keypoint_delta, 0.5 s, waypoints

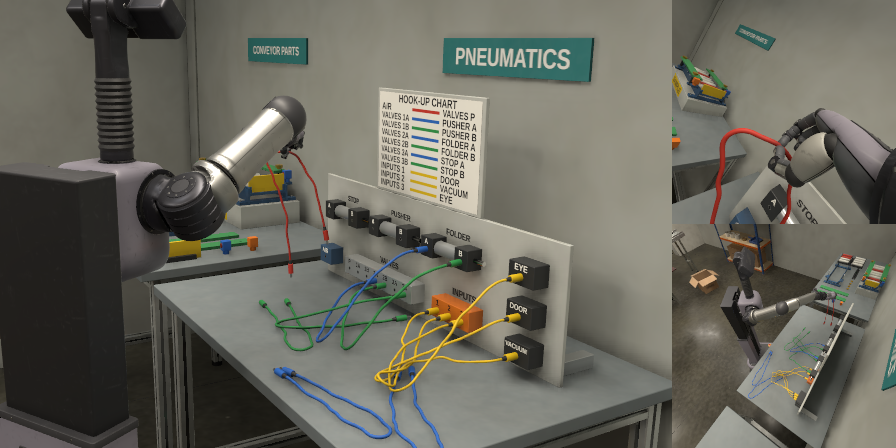R -121 287 2029, -5 81 59, 41 -52 75, 0, tips 15 31 90, 16 44 92, 6 38 52, -9 36 47. Base. Camera 1488, 0 23 97, 100 -1 0

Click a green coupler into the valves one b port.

R428612542466528412454537429t503523483i506478480m500500500r500500500 B500500500
